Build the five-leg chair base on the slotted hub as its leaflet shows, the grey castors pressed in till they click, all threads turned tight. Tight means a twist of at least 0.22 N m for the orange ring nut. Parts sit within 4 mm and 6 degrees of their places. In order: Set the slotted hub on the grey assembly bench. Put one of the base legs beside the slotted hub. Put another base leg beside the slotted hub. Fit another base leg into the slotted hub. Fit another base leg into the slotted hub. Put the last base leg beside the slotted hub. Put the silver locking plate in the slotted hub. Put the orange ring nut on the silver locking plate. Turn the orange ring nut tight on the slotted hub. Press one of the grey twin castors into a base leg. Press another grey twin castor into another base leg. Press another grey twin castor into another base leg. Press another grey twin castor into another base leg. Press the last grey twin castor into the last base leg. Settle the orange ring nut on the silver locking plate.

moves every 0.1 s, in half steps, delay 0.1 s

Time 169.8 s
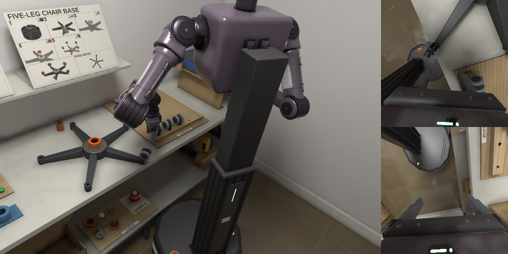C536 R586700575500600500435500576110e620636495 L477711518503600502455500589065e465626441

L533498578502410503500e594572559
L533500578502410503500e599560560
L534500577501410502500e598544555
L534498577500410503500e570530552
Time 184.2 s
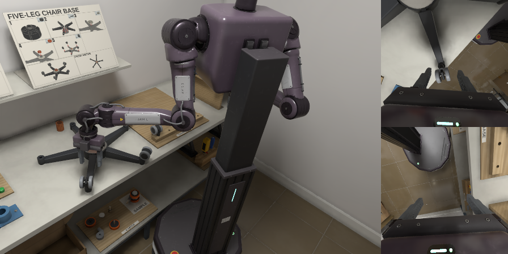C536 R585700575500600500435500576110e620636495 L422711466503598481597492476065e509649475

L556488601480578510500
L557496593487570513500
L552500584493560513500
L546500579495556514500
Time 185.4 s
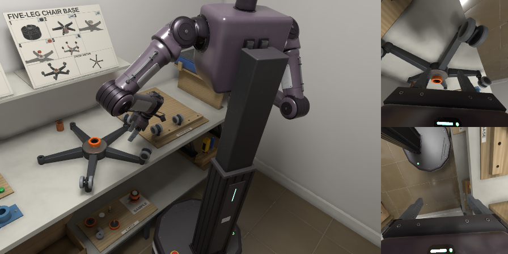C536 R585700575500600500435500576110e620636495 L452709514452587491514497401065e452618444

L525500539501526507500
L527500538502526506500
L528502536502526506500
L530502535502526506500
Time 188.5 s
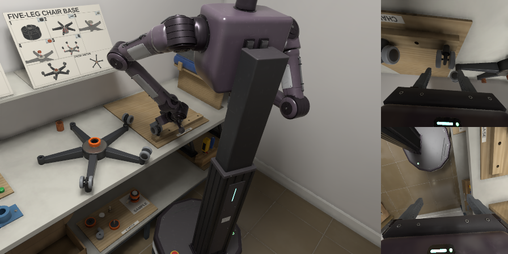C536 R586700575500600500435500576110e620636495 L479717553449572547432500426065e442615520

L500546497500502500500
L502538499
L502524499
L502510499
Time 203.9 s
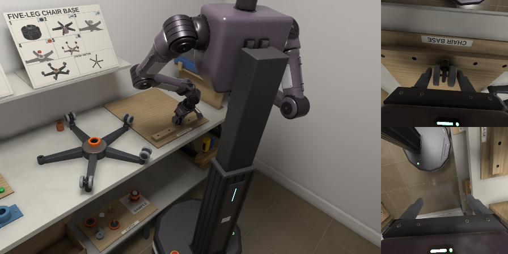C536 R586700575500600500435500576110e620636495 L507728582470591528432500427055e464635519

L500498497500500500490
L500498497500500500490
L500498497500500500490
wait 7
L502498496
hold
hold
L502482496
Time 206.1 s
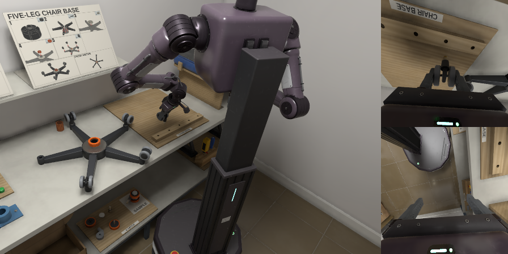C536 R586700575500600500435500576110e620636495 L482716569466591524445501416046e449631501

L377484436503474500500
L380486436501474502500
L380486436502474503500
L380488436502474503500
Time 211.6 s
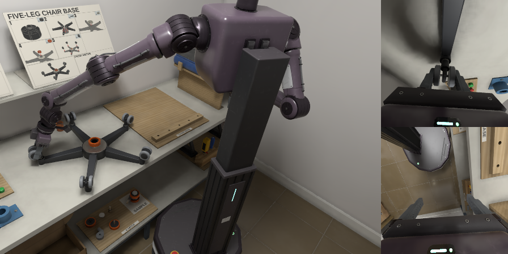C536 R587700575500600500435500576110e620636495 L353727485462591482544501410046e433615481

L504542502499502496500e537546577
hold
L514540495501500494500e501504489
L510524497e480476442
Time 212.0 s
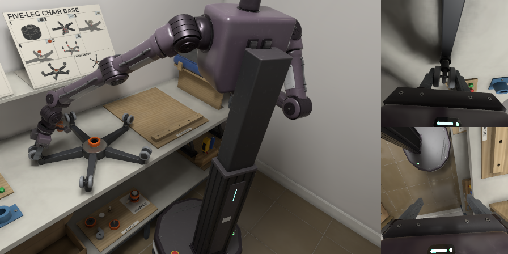C536 R587700576499600500435500576110e621636496 L353727485462590481545500410047e438621494

L507512499502502496500e481474439
L506500501e487480457
L507488499
L507480499
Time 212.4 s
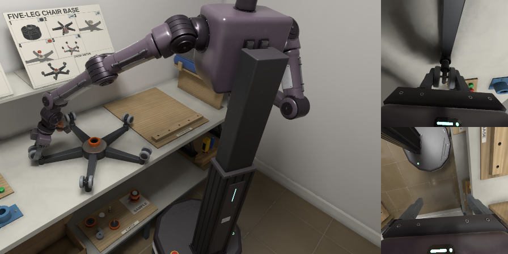C536 R585700575500600500435500576110e621636495 L353728485461590481544500410046e433614481

hold
L507482499
L506488498
hold
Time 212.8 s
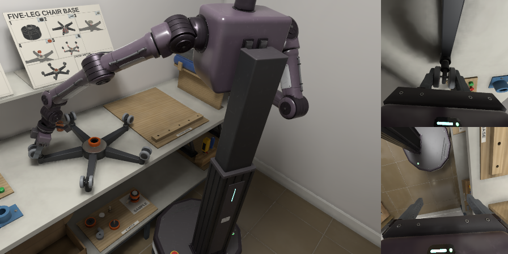C536 R585700575500600500435500576110e620636495 L353726486461590481544500410046e432611478

hold
L504498499502500496516
L504504499
hold
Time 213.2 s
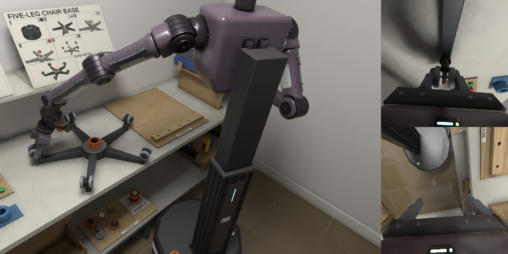C536 R585700575500600500435500576110e620636495 L353726486462591481544500410046e432612478

hold
hold
hold
hold
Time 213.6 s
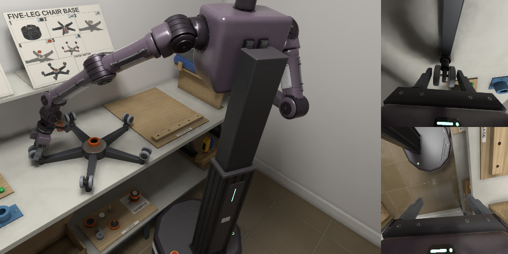C536 R585700575500600500435500576110e620636495 L353726486463591482544500410062e432613480

hold
hold
L504484499
L504466499500500500516
L506452498
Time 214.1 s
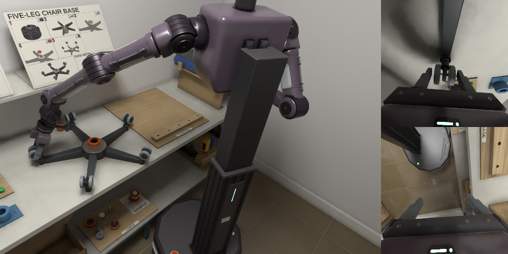C536 R585700575500600500435500576110e620636495 L353725486463591482544500410062e432611478

L514446502502500499500
L537458515504502492500
L562476528506506485500
L590492544510508480500
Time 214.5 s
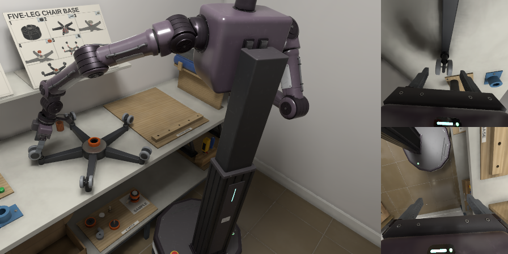C536 R585700575500600500435500576110e620636495 L359715488467593484543500410078e429601469

L607502554510510474500
L617510559509514473500
L616512562508516471500
L615512557506516472500
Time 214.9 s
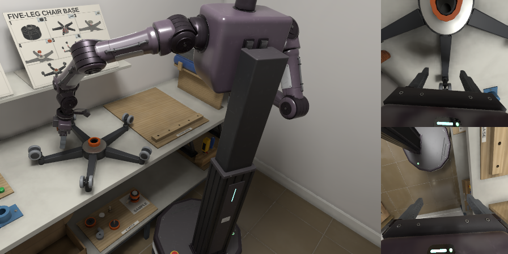C536 R585700575500600500435500576110e620636495 L382716500484598493534499406078e428595465

L610512554506512475500e499506508
L594506543505506484500
L576500532505500491500
L555498518505496496500
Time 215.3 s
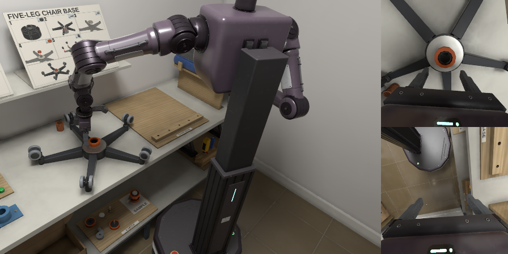C536 R585700575500600500435500576110e620636495 L404718511498600498527498404078e428596465

L532498508503496498500
L514498502
L506498501
hold
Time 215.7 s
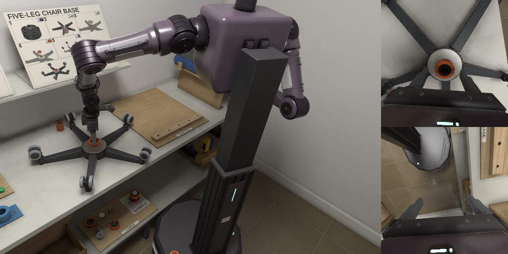C536 R585700575500600500435500576110e620636495 L410718513500600500529500404078e428595464

hold
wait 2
L502500499
hold
L502498499
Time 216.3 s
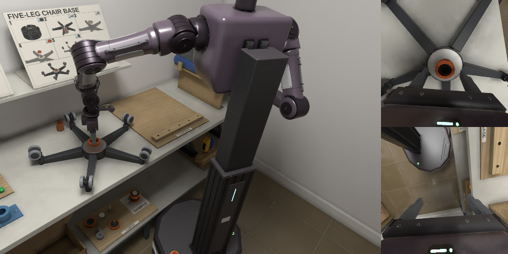C536 R585700575500600500435500576110e620636495 L410719513500600500529500404078e428596465

L502498499
L502498499
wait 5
L503514498
L505528496
L505532496
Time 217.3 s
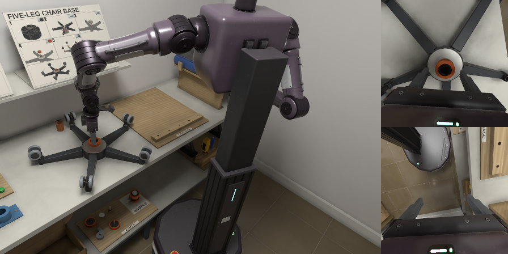C536 R585700575500600500435500576110e620636495 L410720513500600500529500404078e428597465

L503524498
L502512499
L502502499501498502500
hold
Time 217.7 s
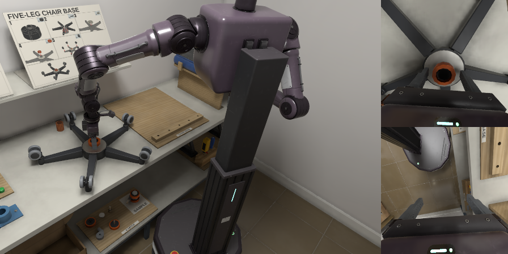C536 R585700575500600500435500576110e620636495 L410726513501600500529499404078e429601466

L503498500500500500460
L502498499500500500460
L502498499500500500460
L502498499500500500460
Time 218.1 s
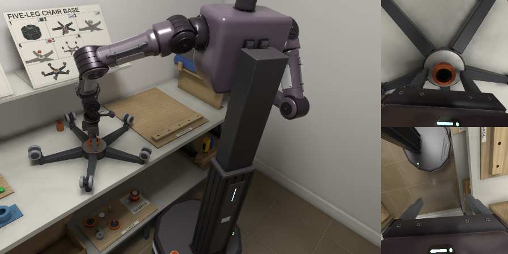C536 R585700575500600500435500576110e620636495 L410726513500600500530500405073e429601466

L503498500500500500460
L502498499500500500490
L502498499500500500490
L502498499498500501490
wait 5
L502498499500504500500
L502498499500508500500
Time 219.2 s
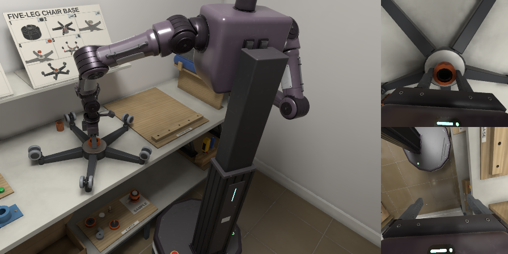C536 R585700575500600500435500576110e620636495 L410726513500600500530500404054e429601466

L502498499500508500500
L503498500500508500500
L503498500500508500500
L503498500500508500500
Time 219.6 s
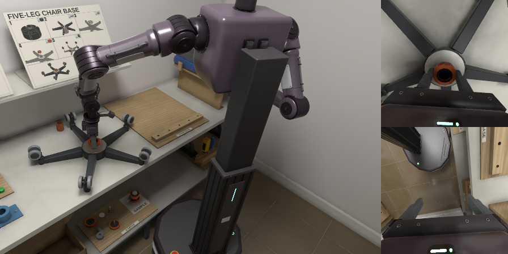C536 R585700575500600500435500576110e620636495 L410726513500600500525500403054e429601466

hold
L504498499500504500500
hold
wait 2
L503482500
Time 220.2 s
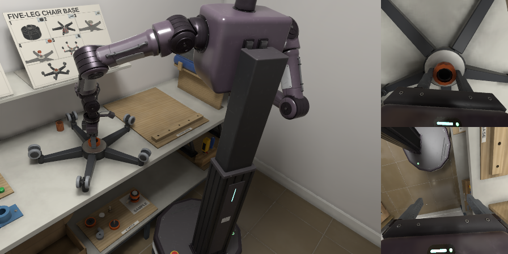C536 R585700575500600500435500576110e620636495 L410726513500600500523500403054e429600466

L503466500
L500456500
L498454501501500502500
L503456500
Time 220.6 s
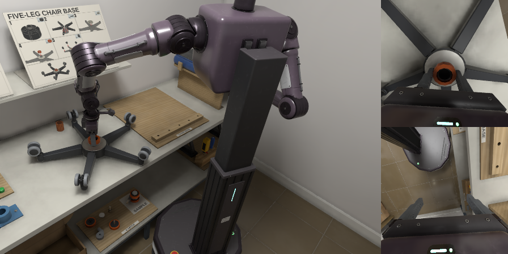C536 R585700575500600500435500576110e620636495 L410721513501600500522500402054e429597465

hold
hold
hold
hold
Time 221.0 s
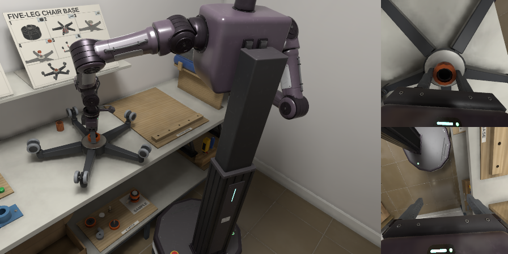C536 R585700575500600500435500576110e620636495 L410718513500600500521500402054e428594464

hold
L503486500
hold
L503486500
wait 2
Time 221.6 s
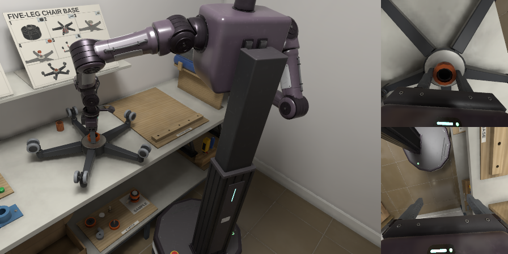C536 R585700575500600500435500576110e620636495 L410718513500600500521500402054e428595464

hold
Le505510496
Le508516491
Le512524486
Le517532482
Le522540476
Le527550469
Le535560463
Le543572457
Le550584451
Le554584446
Le572614439
Le576610438
L489480466498496501500e564582445
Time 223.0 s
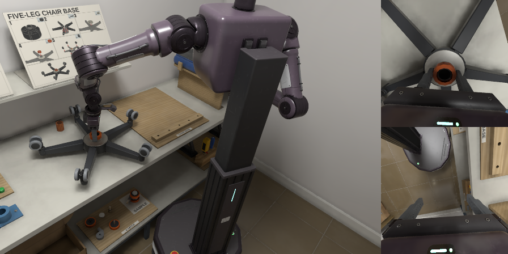C536 R585700575500600500435500576110e619636495 L411718517501600501518501402054e431601462

L490466477497502500500e541550468
L494442495502508496500e506500488
L491414502502512496500e479454493
L496406505e475440491
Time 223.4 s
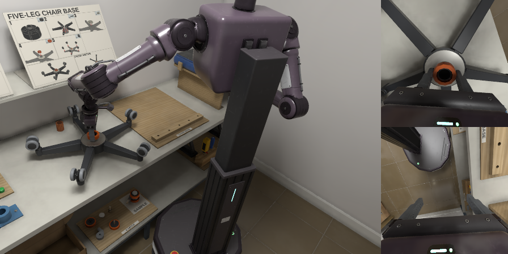C536 R585700575500600500435500576110e620636495 L409713512503600499517499401054e439609454

L504412502500498503500e482442486
L513434500501490504500e491456485
L512456499501490504500e495474491
L508472501501492504500e498488497
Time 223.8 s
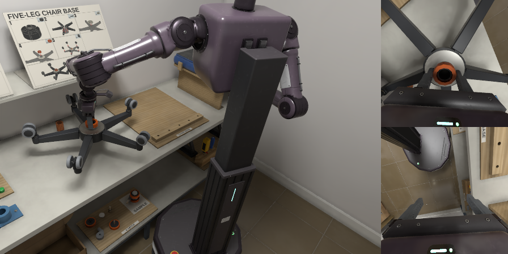C536 R585700575500600500435500576110e620636495 L409698513502600500518499402054e435598451

Le499494498
L501486502
hold
hold
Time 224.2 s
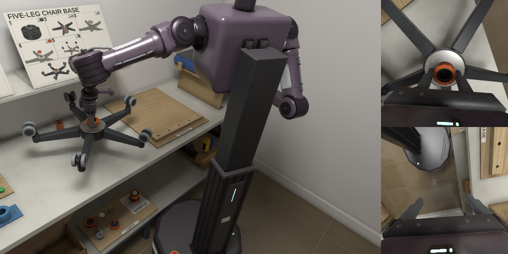C536 R585700575500600500435500576110e620636495 L410696513500600500521500402054e435597450

hold
hold
L506488498
hold
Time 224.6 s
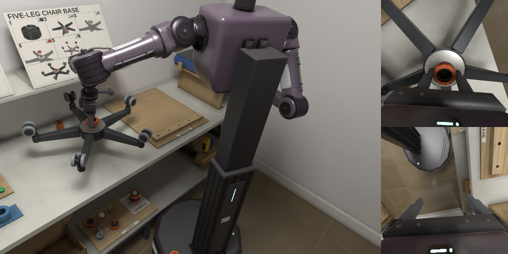C536 R585700575500600500435500576110e620636495 L410696513500600500521500402054e435597450

hold
hold
hold
L501502502
L498518504
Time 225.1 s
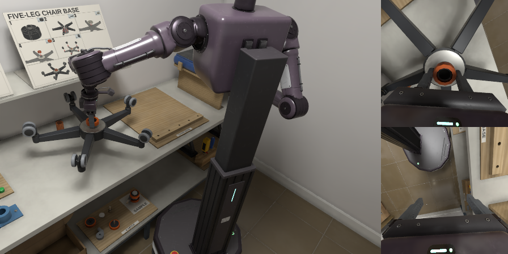C536 R585700575500600500435500576110e620636495 L410696513500600500521500402054e436597450

L497530502500498500500
L494536505501496502500
L495540504501496502500
L495540504500496500500
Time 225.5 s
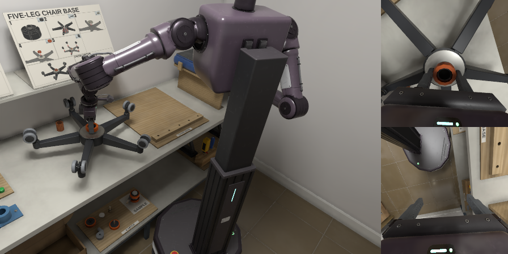C536 R585700575500600500435500576110e620636495 L408706514500600500523500403054e436602452

L498540504
L498540504
L501534502501498502500
L502526499
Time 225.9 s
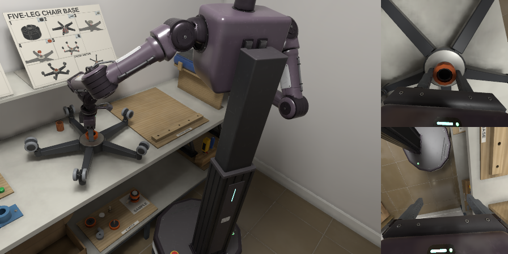C536 R585700575500600500435500576110e620636495 L407718515500600500524500403054e439612457

L503516500
L504506499
L504500499
L502498499
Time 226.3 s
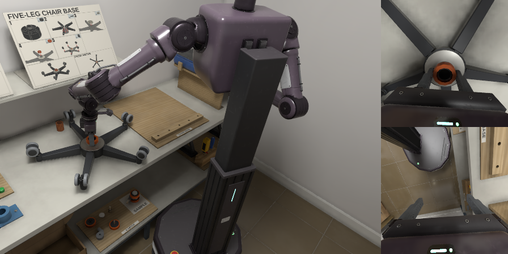C536 R585700575500600500435500576110e620636495 L407724515500600500524500403054e441616459

L503494500
hold
hold
L502492499500502503500
L502492499500506503500
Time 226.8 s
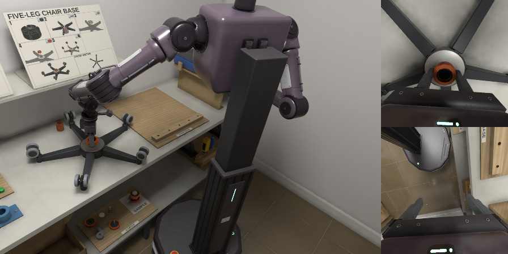C536 R585700575500600500435500576110e620636495 L407725515500600500524500403054e441617460

L503492498500508500500
L503490498500510500500
hold
L503492500501506502500
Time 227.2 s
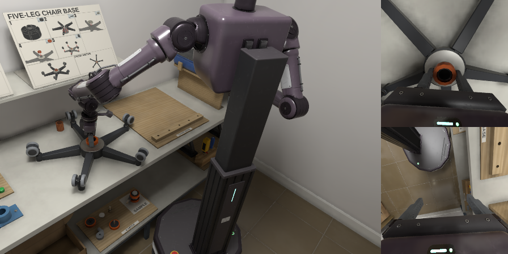C536 R585700575500600500435500576110e620636495 L407725514500600500519500402054e441617460

L503492500501506502500
hold
hold
hold
L503490500500498500500
